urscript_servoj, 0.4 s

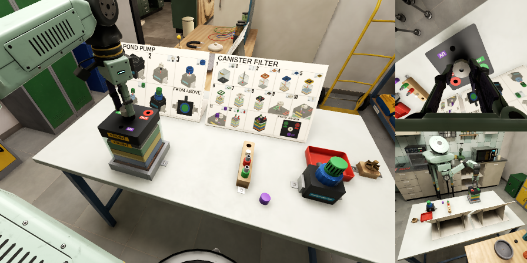R joints -76 117 79 92 63 99 -154, 679 207 239, 0 0 -100, 73 68 0, 35. Torso joints 604. Base. Head 0 44. Camera 239 0 558, 73 0 -69, 0 -100 0
servoj([-1.3259, 2.0422, 1.3762, 1.5971, 1.0932, 1.7311, -2.6804])
rq_move(180)
set_torso([0.604])
set_base([0.000, 0.000, 0.0000])
set_head([0.0002, 0.7594])

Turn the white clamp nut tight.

servoj([-1.3214, 2.0050, 1.3413, 1.6011, 1.1257, 1.7635, -2.3905])
rq_move(253)
set_base([0.000, 0.000, -0.0001])
